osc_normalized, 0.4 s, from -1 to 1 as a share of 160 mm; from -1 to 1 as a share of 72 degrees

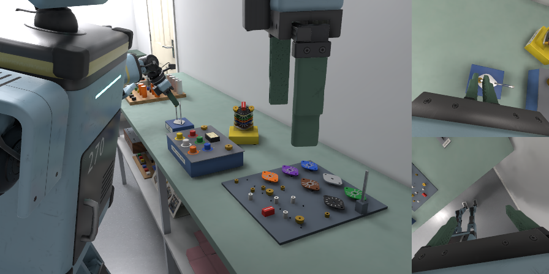R 397 -313 441, 0 0 -100, 0 -100 0, 110. L 150 825 122, 47 20 -86, 40 -92 1, 11. Base. Camera 325 -639 547, -3 93 -37, 100 2 -4

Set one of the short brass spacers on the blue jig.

[0.000, 0.000, 0.000, 0.000, 0.000, 0.000, -1.00, 0.000, 0.003, -0.335, 0.000, 0.000, 0.000, 0.85, 0.000, 0.000, 0.000]
